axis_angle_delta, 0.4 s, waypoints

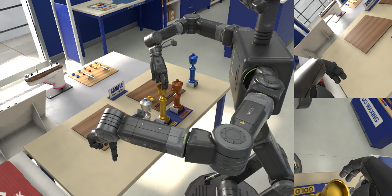R 389 -105 259, 0 0 -100, -35 94 0, 64, tips 15 7 125, 24 87 125, 6 86 125, -10 40 66, -21 39 60. L 519 397 296, 0 1 -100, -70 71 1, 65, tips 15 -7 124, 24 -87 126, 6 -87 125, -10 -40 66, -21 -39 59. Base. Camera 259 957 926, 16 -80 -58, -99 -16 -6

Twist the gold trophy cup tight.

right position: 0.0 0.0 -1.4; rotation: 0.01 0.00 1.00 48.6; gripper: 6.1; thumb: 0.0 0.2 0.0; index: 0.0 -0.3 0.0; middle: 0.0 -0.3 0.0; ring: 0.0 0.0 0.0; little: 0.1 0.0 0.0
left position: 0.0 0.1 0.0; gripper: 6.5; thumb: 0.0 0.0 0.0; index: 0.0 -0.1 0.0; middle: 0.0 0.0 0.0; ring: 0.0 0.0 -0.1; little: 0.0 0.0 -0.2
base: 0.0 0.0 0.0
